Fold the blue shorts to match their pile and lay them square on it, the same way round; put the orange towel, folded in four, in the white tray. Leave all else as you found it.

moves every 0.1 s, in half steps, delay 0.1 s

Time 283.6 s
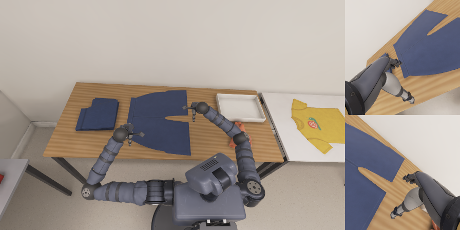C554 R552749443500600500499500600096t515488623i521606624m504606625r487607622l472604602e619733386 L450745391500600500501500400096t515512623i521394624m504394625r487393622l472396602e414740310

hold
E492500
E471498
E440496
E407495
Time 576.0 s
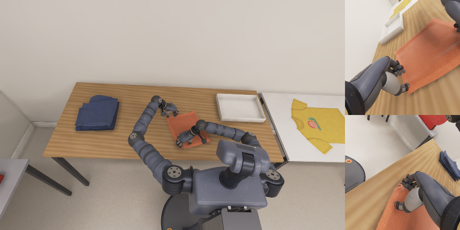C554 R540784399506600502404507471050t515514624i521579625m504579625r488580622l473582609e636740390 L515774454505600501404505471032t515477624i521430625m504429625r487429621l472428609e462729376

R496504499t500476499i500524499m499524500r500524499l500516496
R496502499t501477498i500523498m500522499r500515499
R495502497t501484498i500518497m500507499r500505500
R493502497500500500500t500494499m501498500r500498500
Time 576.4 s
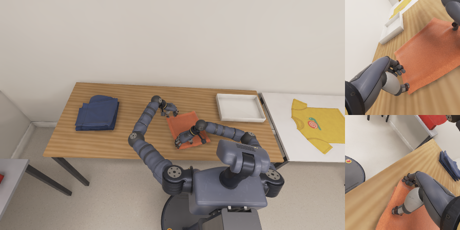C554 R539784399506600502404507471093t515493624i521600625m503602625r488601621l472597606e635741390 L515774454505600501404505471032t515477624i521430625m504429625r487429621l472428609e462729376

R491502498t500510502i500496501m500498500r500495500l500498501
R493502497t500523504i500485504m500496501
R495500497500500500500t501535502i500478504m500494501
R496500499t501536499i500479503m500492501
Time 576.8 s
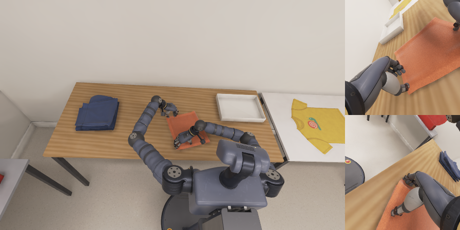C554 R538785398506600502404506471090t515496625i521602625m504601625r488597621l472597606e634741390 L515774454505600501404505471032t515477624i521430625m504429625r487429621l472428609e462729376

R496504499t501521499i500487501m500495500r500499500l500499500
R496504499500500500500t501515495i500483497m500485498r500492500l500494503
R496504499t500503497i500487497r500484500l500486503
R496504499t500498499i500492498m500490499r500483500l500484502
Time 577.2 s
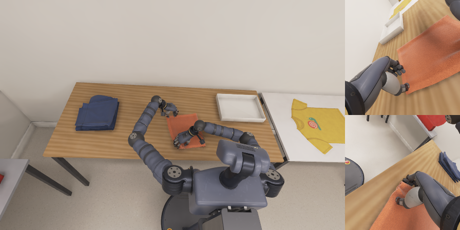C554 R536784398505600502404505471044t516528624i521582627m504591626r488594621l472594607e633741390 L515774454505600501404505471032t515477624i521430625m504429625r487429621l472428609e462729376

R494502499t499497501i500497500m500494501r500484500l500485500
Rt499497501i500499500m500496501r500491500
Rt499497501r500494500l500495500
Rm500498500r500497500l500497500
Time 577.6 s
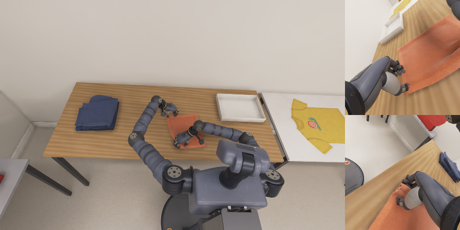C554 R535785397506600502404506471034t516527623i521573625m504579625r488574621l472576609e632741390 L515774454505600501404505471032t515477624i521430625m504429625r487429621l472428609e462729376

R500502500498500502500
Rr500498500l500498500
R502502500500500500500t499498500m500499500
hold
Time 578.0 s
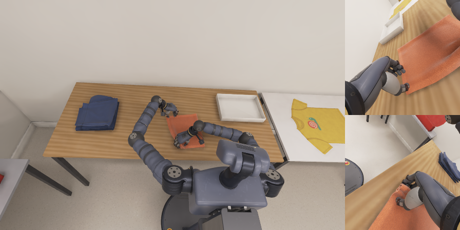C554 R535785397505600501404505471035t516525624i521573625m504577625r488571621l472573609e632741390 L515774454505600501404505471032t515477624i521430625m504429625r487429621l472428609e462729376

hold
Rt500498501
hold
hold
Ri500499500r500499500l500499500
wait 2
Rt500491502i500507502m500506501r500507501l500507501
Rt500478502i500519502m500516501r500520502l500519499
Rt500471500i500526500m500521500r500526500l500527496
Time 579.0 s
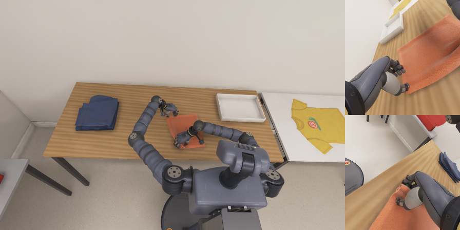C554 R535785397505600502404505471037t515524625i521574625m504577626r488571622l472573609e632741390 L515774454505600501404505471032t515477624i521430625m504429625r487429621l472428609e462729376

Rt500473498i500520499m500518499r500522499
Rt500480497r500513498
Rt500487496l500503499
hold
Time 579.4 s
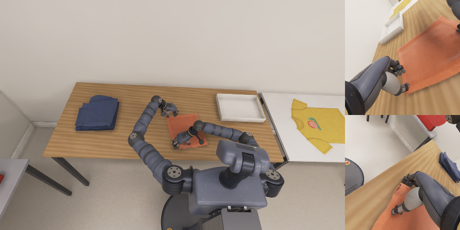C554 R535785397505600502404505471092t515493624i521600626m504599625r488599622l472598606e632741390 L515774454505600501404505471032t515477624i521430625m504429625r487429621l472428609e462729376

R500500500t500497499r500501500l500502499
Rt500503501
Rt500506502m500501500
Rt500506502
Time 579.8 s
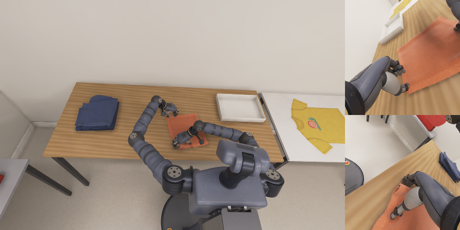C554 R535785397505600501404505471096t515487623i521601626m504600625r487601621l472601604e632741390 L515774454505600501404505471032t515477624i521430625m504429625r487429621l472428609e462729376

Rt500505501
Rt500504501
hold
hold
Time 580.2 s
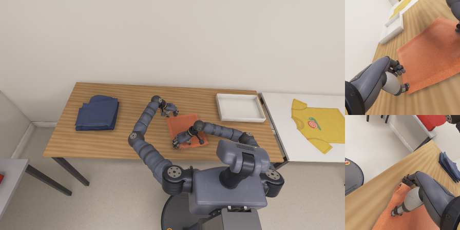C554 R535785397505600501404505471093t515493624i521601626m504601625r487601621l472601604e632741390 L515774454505600501404505471032t515477624i521430625m504429625r487429621l472428609e462729376

R500496500t500504500i500499499m500497500r500497500l500498501 L500500498500490500500t500503500i500496500m500497500r500497500l501496500
R500494500t500511500i500491500m500489500r500489500l500492504 L500502498500480500500t500508500i500492500m500492500r500492500l501492500
R500492500t500512500i500489500m500488500r500487500l500491504 L497504497500478500500
R500490500t500511500i500489500m500488500r500488500l501491503 L497504497500478500500
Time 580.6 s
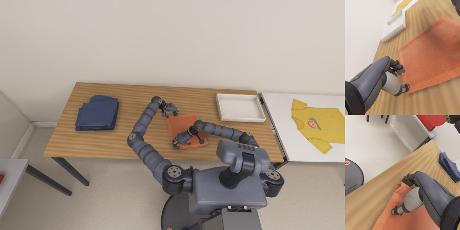C554 R535784397505600501404505471084t515498625i521597626m504597625r488597621l472598606e632741390 L515774454504600502407505465039t515480624i521426625m504426625r487426621l473424609e460729374

R500490500500502502500t500511500i500490500m500488500r500488500l501490502 L498504498500476500500i500498500
R500492500t500512500i500490500m500488500r500489500l500488501 L500504498500474500500
R500492500i500490500m500495500r500495500l500495500 L497504497500472500500
R500490500t500502500i500496500m500496500r500497500l500497500 L497504497500470500500
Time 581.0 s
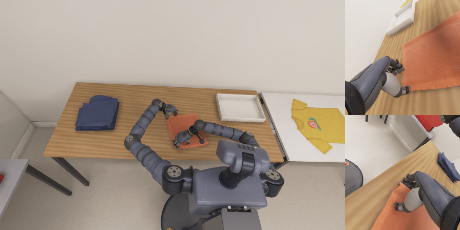C554 R535782397504600502404505472054t515512625i521583626m504580625r488580621l473583610e632740390 L514775453504600502414505448048t515485624i521422625m504422625r487421621l473420609e457729371

R500488498498500500500t500498500m500499500r500497500l500496500 L497504497500468500500
R500490498t500505499i500497499m500496499r500493500l500493500 L497504497498466500500
R500490500t500502500i500498500m500499500r500499500l500499500 L497506497498466500500e487488489
R500490500500502502500t500506500i500496500m500498500r500496500l500496500 L497506497500464502500
